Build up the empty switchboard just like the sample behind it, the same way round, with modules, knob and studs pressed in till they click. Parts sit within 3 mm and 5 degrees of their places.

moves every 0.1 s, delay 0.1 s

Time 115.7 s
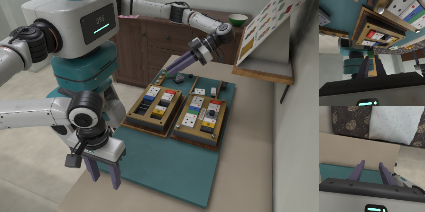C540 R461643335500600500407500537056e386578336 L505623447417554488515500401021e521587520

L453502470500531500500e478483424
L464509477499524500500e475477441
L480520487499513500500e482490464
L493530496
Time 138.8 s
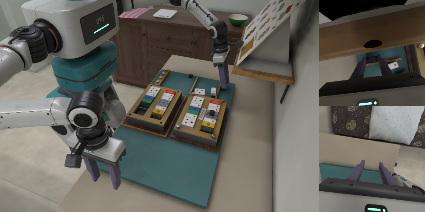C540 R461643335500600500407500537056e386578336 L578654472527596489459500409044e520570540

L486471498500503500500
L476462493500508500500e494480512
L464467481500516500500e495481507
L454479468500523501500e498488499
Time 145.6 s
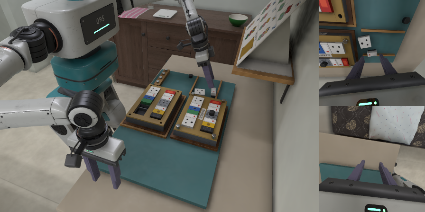C540 R461643335500600500407500537056e386578336 L558644460537593493519500598059e520563536

L507516499
L505512498e501502496
L502507499
L501502499
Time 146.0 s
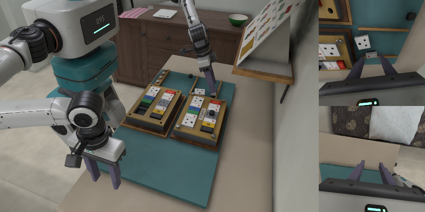C540 R461643335500600500407500537056e386578336 L561650460537593493519500598059e521565535

hold
hold
hold
L502504500
L504508500500501500500
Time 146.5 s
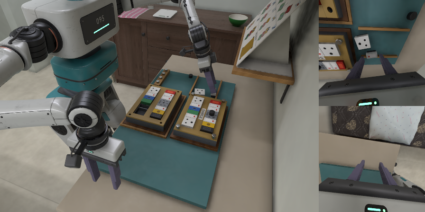C540 R461643335500600500407500537056e386578336 L561650460537593493519500598059e521565534

L504509500
L503507500
L501504500
hold
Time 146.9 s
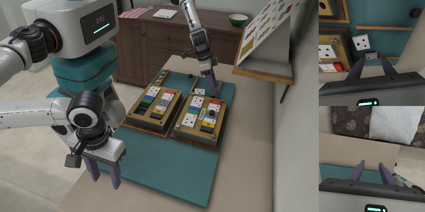C540 R461643335500600500407500537056e386578336 L563654460537593493520500598059e521567534

hold
L500500500500500500460
L500500500500500500460
L500500500500500500460
L500500500500500500460
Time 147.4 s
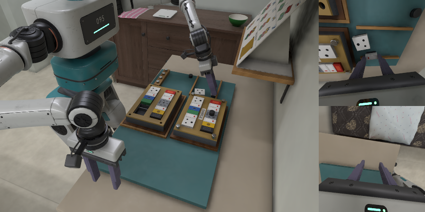C540 R461643335500600500407500537056e386578336 L563654460537593493520500598044e521567534

L500500500500500500490
L500500500500500500490
L500500500500500500490
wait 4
L500493500
L499484499500499500500
L493470497500496500500
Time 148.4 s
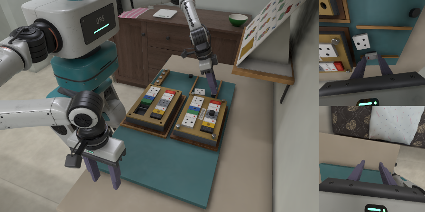C540 R461643335500600500407500537056e386578336 L563652459537593493520500598043e521567534

L483461493500492500500
L467467486500483500500e498478480
L453479481500476500500e498480464
L445489478501472500500
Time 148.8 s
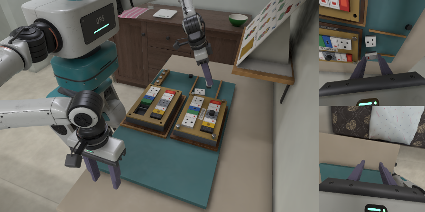C540 R461643335500600500407500537056e386578336 L552638455538593499500501600043e520559530

L442493477501471501500
L442495476500470500500
L442496476499470500500
L441496476500470500500e484497449
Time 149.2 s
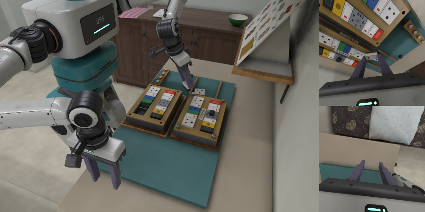C540 R461643335500600500407500537056e386579336 L526634445534592516457500590043e518555508

L441495476500470500500e480498450
L442495476500470500500e478501454
L443496477499471501500e477503459
L448496480499474500500
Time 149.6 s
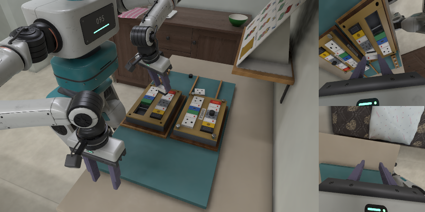C540 R461643335500600500407500537056e386578336 L499632434524592530421500562043e509555486

L457498483499478500500
L473505489500485500500
L488512495500493501500
L497519498
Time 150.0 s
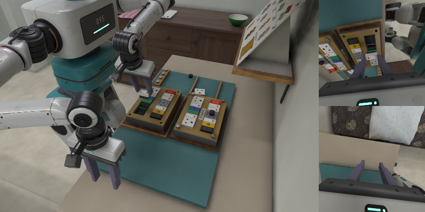C540 R461643335500600500407500537056e386578336 L483633428514592536407500537043e501557473

L500524500499500500500
L500519500
L500511500
L501505500
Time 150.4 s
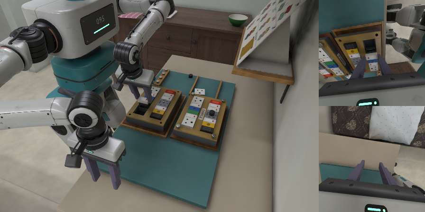C540 R461643335500600500407500537056e386578336 L483642428514593535407500537043e501562472

hold
hold
hold
L501502500
L501504500
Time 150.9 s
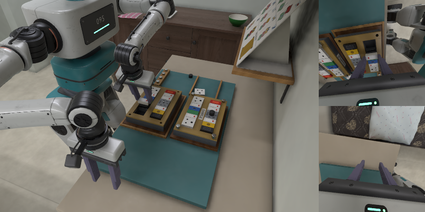C540 R461643335500600500407500537056e386578336 L483642428514593535407500537043e501563472

L501506500
L500506500
L500504500
hold
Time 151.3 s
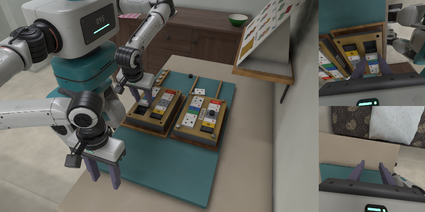C540 R461643335500600500407500537056e386578336 L483645428514593535407500537043e501564472

hold
L500502500
L500503500
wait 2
L500502500500500500512
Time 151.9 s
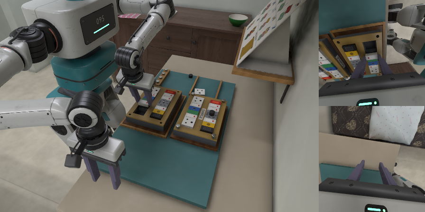C540 R461643335500600500407500537056e386578336 L483645428514593535407500537043e501564472

hold
hold
hold
hold
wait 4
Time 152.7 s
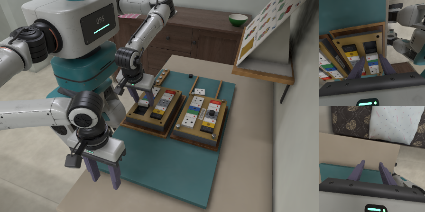C540 R461643335500600500407500537056e386579336 L483646428514593535407500537055e501565472

hold
L500494500e499494500
L500489500498500501500e502490504
L500493499490500504500
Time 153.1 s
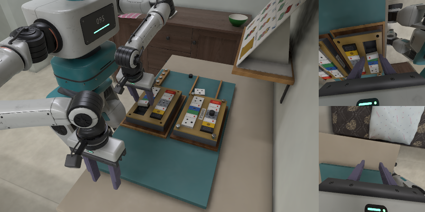C540 R461643335500600500407500537056e386578336 L483644428514593535407500537055e501564472

L500500498482500507500
L499503497478500509500
L498503497478500509464
L499501498487499505500
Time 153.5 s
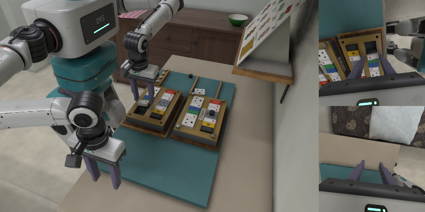C540 R461643335500600500407500537056e386578336 L483644427503600508407500537055e511562486

L499500499496500502500
hold
hold
hold
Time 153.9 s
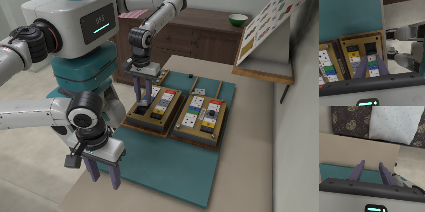C540 R461643335500600500407500537056e386578336 L483643426500600500407500537023e515564493

hold
L499506501
L499509502
L498512502
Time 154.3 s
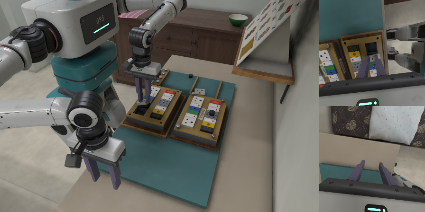C540 R461643335500600500407500537056e386578336 L483643426501600499407501537021e515564493

L497515502
L495517503501500501500e499506496
L493519504e499507496
L493522504e500510497
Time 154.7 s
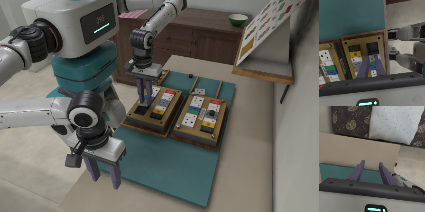C540 R461643335500600500407500537056e386578336 L485645426501600499407502537020e515564493

L492525504
L491524505
R500501499 L501500499500500500500
hold
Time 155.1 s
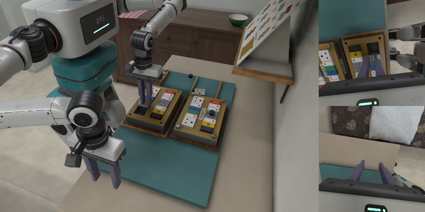C540 R461643335500600500407500537056e386578336 L485645425501600499407502537018e515564493

R500499500
hold
hold
L495499503
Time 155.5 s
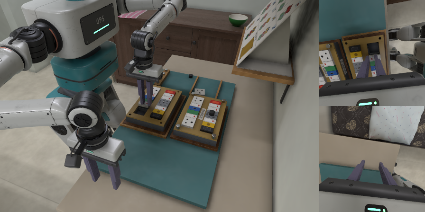C540 R461643335500600500407500537056e386579336 L485645425501600499407502537019e515564493

L492498505501500501500
L494497503
L498497501
hold
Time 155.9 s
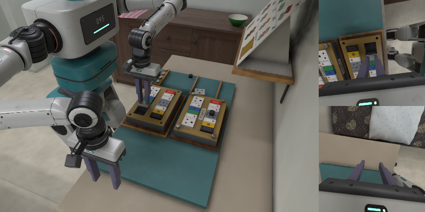C540 R461643335500600500407500537056e386578336 L483645427501600499407501537019e515564493

hold
hold
hold
L501501501500500500536
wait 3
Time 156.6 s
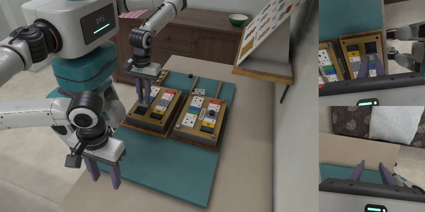C540 R461643335500600500407500537056e386578336 L483644427500600499407501537019e515564494

hold
hold
hold
L500505500
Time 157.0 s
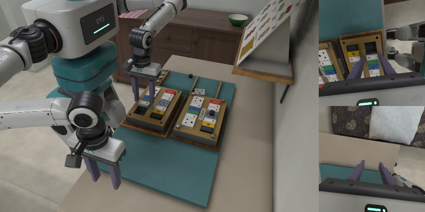C540 R461643335500600500407500537056e386578336 L483644427500600499407501537055e515564494

L500508500500500500460
L500506500500500500460
L500502500500500500460
L500500500500500500460
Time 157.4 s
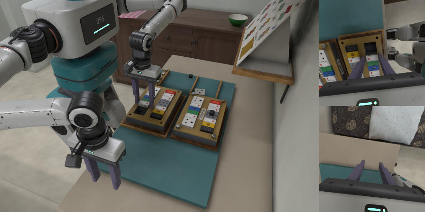C540 R461643335500600500407500537056e386578336 L483647427500600500407500537044e515565493

L500500500500500500490
L500500500500500500490
L500500500500500500490
L501500500
L503500499
L503501499
hold
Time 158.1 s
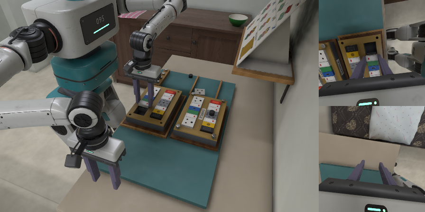C540 R461643335500600500407500537056e386578336 L483647427499600500407499537044e515565493

L502501499
L501501500
L501500500
hold
hold
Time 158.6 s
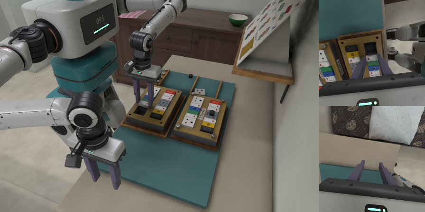C540 R461643335500600500407500537056e386578336 L483647427500600500407500537044e515565493

L501500500500500500512
hold
hold
hold
hold
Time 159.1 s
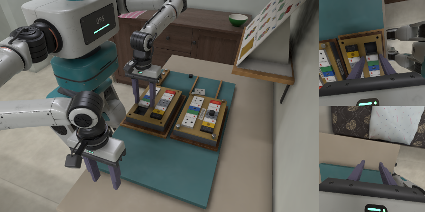C540 R461643335500600500407500537056e386578336 L483647427500600500407500537056e515565494

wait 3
L499496500
L499491500500500500464
L500493500
hold
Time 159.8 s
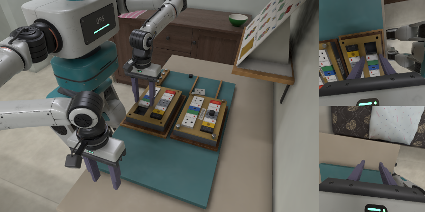C540 R461643335500600500407500537056e386578336 L483645427500600500407500537056e515564494

hold
hold
hold
L500501500
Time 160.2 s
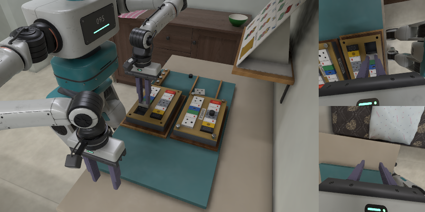C540 R461643335500600500407500537056e386578336 L483644427500600500407500537020e515564494

L499504499
L499506499
L499507499
L500509499
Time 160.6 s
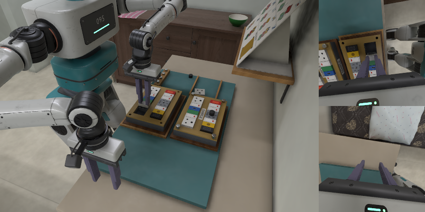C540 R461643335500600500407500537056e386578336 L483645427500600500407500537020e515565493

L501512499
L501516499
L501519499
L501522499
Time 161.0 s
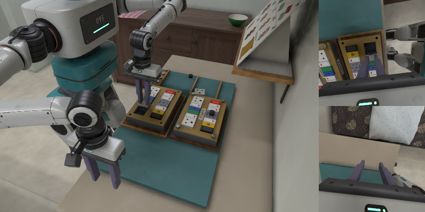C540 R461643335500600500407500537056e386578336 L483646427499600500407499537020e515565493

hold
hold
L500511499e499499498
L500501499
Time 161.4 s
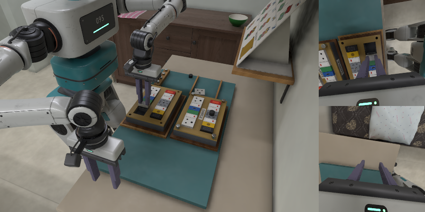C540 R461643335500600500407500537056e386578336 L483646427498600500407498537020e515566493

L500497499
L500496499
L500496500
hold
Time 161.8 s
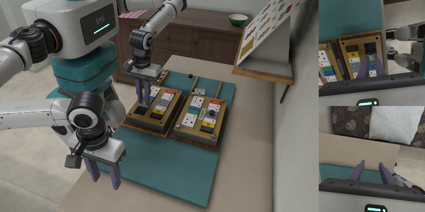C540 R461643335500600500407500537056e386579336 L483645427499600500407499537020e515564493

L501500500
hold
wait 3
L500501501500500500536
hold
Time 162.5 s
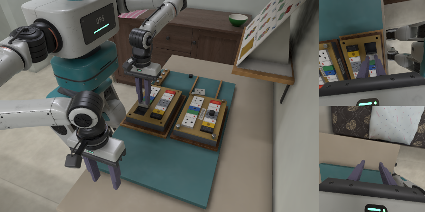C540 R461643335500600500407500537056e386578336 L483644427500600500407500537020e515564493

hold
hold
hold
hold
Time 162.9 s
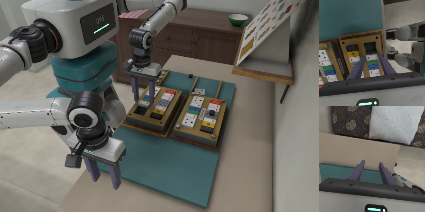C540 R461643335500600500407500537056e386578336 L483645427500600500407500537056e515564494

L500501500
L500504500
L500508500500500500460
L500506500500500500460
L500502500500500500460
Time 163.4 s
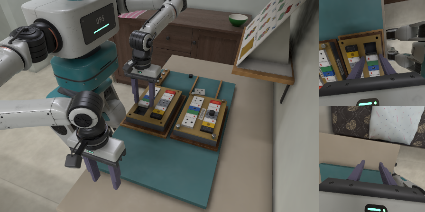C540 R461643335500600500407500537056e386578336 L483647427500600500407500537056e515565493

hold
L500500500500500500460
L500500500500500500490
L501500500500500500490
L502500500500500500490
L503500499
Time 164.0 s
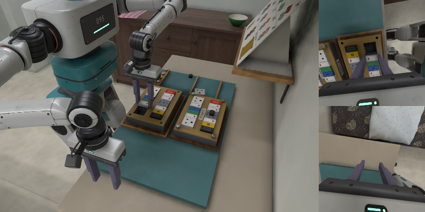C540 R461643335500600500407500537056e386578336 L483647427500600500407500537044e515565493

L503501499
hold
L502501500
L501500500
hold
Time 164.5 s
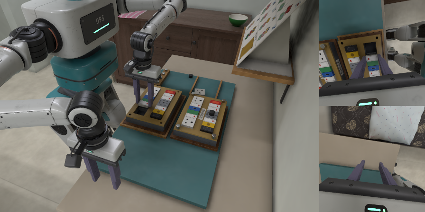C540 R461643335500600500407500537056e386578336 L483647427499600500407499537044e515565494

hold
L501500500500500499512
hold
hold
